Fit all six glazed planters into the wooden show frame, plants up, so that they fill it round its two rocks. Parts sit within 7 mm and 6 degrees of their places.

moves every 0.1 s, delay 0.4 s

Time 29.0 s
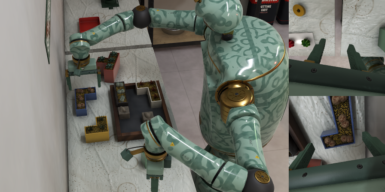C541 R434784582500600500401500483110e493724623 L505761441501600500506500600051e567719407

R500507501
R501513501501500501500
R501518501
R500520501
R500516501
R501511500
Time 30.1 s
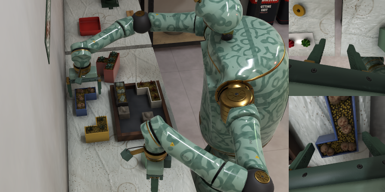C541 R434794582499600501401499483110e493730622 L505761441501600500506500600051e567719407

R501498500
hold
hold
hold
hold
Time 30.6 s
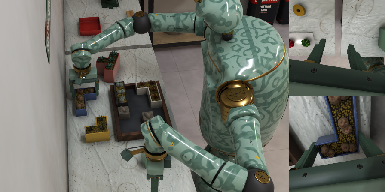C541 R434794582499600501401499484090e493730622 L505761441501600500506500600051e567719407

hold
hold
R500497500
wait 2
R501497500499499500500
R501488500500496500500
R502478500500490500500
R507467496500478500500
R514462492500467500500
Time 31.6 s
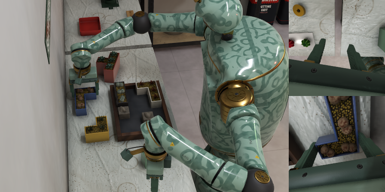C541 R434793582499600501401499484090e493730622 L505761441501600500506500600051e567719407

R523462486500460500500
R530467482500458500500
R535473478500457499500
R539478477500456499500
R540483476500456499500
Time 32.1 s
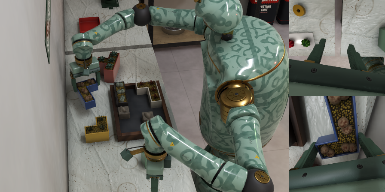C541 R439778579499600501418500443090e494719626 L505761441501600500506500600051e567719407

R541486475500456500500
R542489474500456499500
R543492474500456499500
R543494474500456499500
R543496474500456499500
